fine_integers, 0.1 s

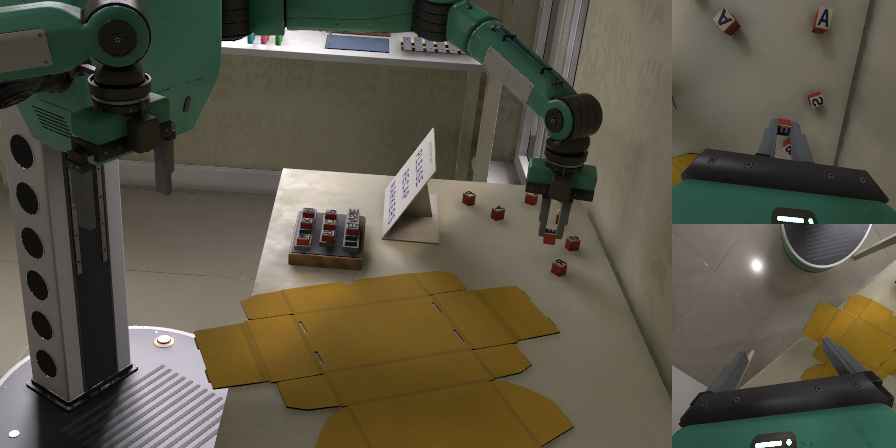R 459 -351 274, 0 0 -100, 0 100 0, 110. L 738 349 53, 0 1 -100, 92 39 0, 19. Base. Camera 1194 -988 754, -50 73 -47, 81 58 6
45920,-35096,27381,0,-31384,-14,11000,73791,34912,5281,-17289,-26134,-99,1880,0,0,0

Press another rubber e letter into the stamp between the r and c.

45923,-35106,27435,-3,-31385,-26,11000,70757,32531,7952,-16840,-26055,38,0,-1,-6,-3
